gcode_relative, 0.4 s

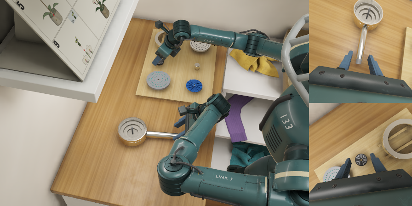R 582 -353 53, 43 -10 -90, -23 -97 0, 58. L 413 -31 43, 56 12 -82, 22 -98 1, 46. Base. Camera 283 620 1077, 19 -58 -80, -95 -31 0

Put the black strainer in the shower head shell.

T1 G91 G1 X0.3 Y0.9 Z-7.5
T2 G91 G1 X0.1 Y0.9 Z-8.8 A-0.3 B-0.6 C0.6 S46.0
